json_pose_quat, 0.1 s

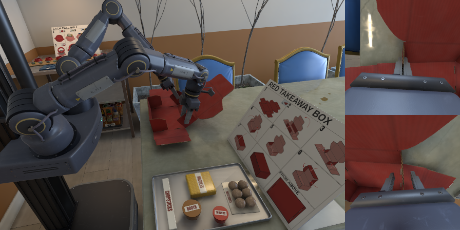R 563 6 66, -24 6 -97, 12 -99 -9, 45. L 568 249 59, 46 -14 -87, -8 -99 12, 2. Base. Camera 421 -770 571, 9 85 -52, 99 -14 -5
{"right": {"position": [0.563, 0.006, 0.066], "rotation": [0.038, -0.990, -0.066, 0.121], "gripper": 0.045}, "left": {"position": [0.568, 0.249, 0.059], "rotation": [0.068, 0.968, -0.027, 0.242], "gripper": 0.002}, "base": [0.000, 0.000, 0.000]}

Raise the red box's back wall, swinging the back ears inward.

{"right": {"position": [0.563, 0.006, 0.065]}, "left": {"position": [0.559, 0.246, 0.059], "rotation": [0.070, 0.945, -0.036, 0.318], "gripper": 0.000}}
